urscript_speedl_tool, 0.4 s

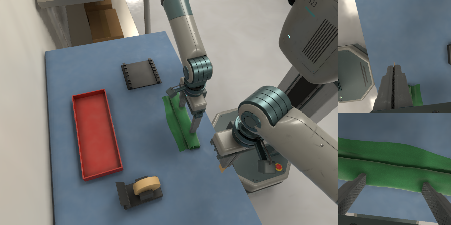R 106 730 458, 0 100 0, -31 0 95, 110. L 185 584 222, 0 100 0, -96 0 -30, 2. Base. Camera 756, 4 84 55, 100 -5 0

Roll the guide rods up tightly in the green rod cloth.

speedl(in_tool([0.056, 0.001, 0.000, 0.00, 0.00, 0.02]), a=5) # right
rq_move(36) # right
speedl(in_tool([0.000, 0.000, 0.000, 0.00, 0.00, 0.00]), a=5) # left
rq_move(255) # left
set_base([0.000, 0.000, 0.000])
